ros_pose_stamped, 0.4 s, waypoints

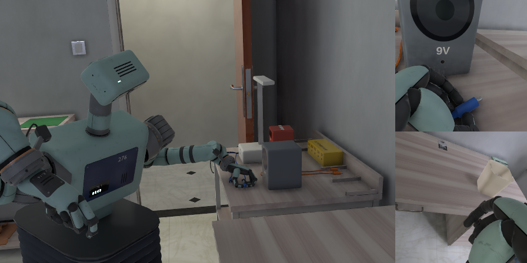R 507 -335 273, -14 24 -96, 98 14 -10, 37, tips 13 5 95, 12 73 96, 5 37 62. L 306 466 0, 53 -59 -62, -75 -67 0, 6, tips 15 -26 91, 15 -53 92, 5 -37 63. Base. Camera 1030 -632 574, -63 73 -26, 77 64 -6
right_pose: {position: {x: 0.5069, y: -0.3355, z: 0.2728}, orientation: {x: -0.653, y: -0.744, z: -0.047, w: 0.133}}
right_gripper: {position: 0.0374}
right_thumb: {thumb_x: 0.0125, thumb_y: 0.0049, thumb_z: 0.0951}
right_index: {index_x: 0.0122, index_y: 0.0733, index_z: 0.0959}
right_middle: {middle_x: 0.0047, middle_y: 0.0365, middle_z: 0.0623}
left_pose: {position: {x: 0.3065, y: 0.4659, z: -0.0004}, orientation: {x: 0.820, y: -0.369, z: 0.400, w: 0.177}}
left_gripper: {position: 0.0065}
left_thumb: {thumb_x: 0.0152, thumb_y: -0.0256, thumb_z: 0.0911}
left_index: {index_x: 0.0148, index_y: -0.0527, index_z: 0.0916}
left_middle: {middle_x: 0.0050, middle_y: -0.0366, middle_z: 0.0626}
base: {forward: 0.0000, left: 0.0000, turn_left: 0.000}

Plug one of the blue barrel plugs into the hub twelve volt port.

right_pose: {position: {x: 0.5072, y: -0.3342, z: 0.2734}, orientation: {x: -0.653, y: -0.744, z: -0.046, w: 0.132}}
right_gripper: {position: 0.0386}
right_thumb: {thumb_x: 0.0127, thumb_y: 0.0049, thumb_z: 0.0950}
right_index: {index_x: 0.0123, index_y: 0.0734, index_z: 0.0959}
right_middle: {middle_x: 0.0048, middle_y: 0.0368, middle_z: 0.0626}
left_pose: {position: {x: 0.3066, y: 0.4646, z: -0.0027}, orientation: {x: 0.820, y: -0.367, z: 0.400, w: 0.181}}
left_gripper: {position: 0.0057}
left_thumb: {thumb_x: 0.0142, thumb_y: -0.0229, thumb_z: 0.0900}
left_index: {index_x: 0.0161, index_y: -0.0449, index_z: 0.0917}
left_middle: {middle_x: 0.0051, middle_y: -0.0367, middle_z: 0.0622}
base: {forward: -0.0001, left: -0.0002, turn_left: -0.001}
